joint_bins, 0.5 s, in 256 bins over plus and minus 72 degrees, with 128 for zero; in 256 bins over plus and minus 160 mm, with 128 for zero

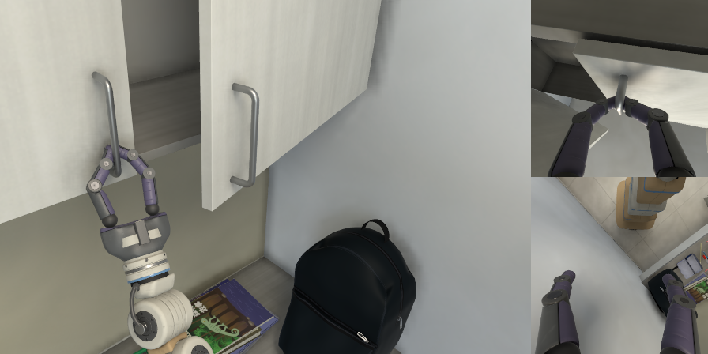R joints 148 20 -121 104 -70 50 78, 349 -196 1361, 0 0 -100, 0 100 0, 126, tips 0 -74 146, 0 74 147. L joints -4 49 25 102 33 6 -53, 392 665 1533, 55 34 77, -52 85 0, 0, tips 0 4 145, 0 -5 145. Torso joints 719. Camera -207 466 1860, 86 -2 -51, 1 -100 5

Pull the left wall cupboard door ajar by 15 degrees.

128 127 128 126 128 129 128 255 128 128 128 128 128 128 99 120 144 158 132 121 126 0 128 128 128 128 128 128 127
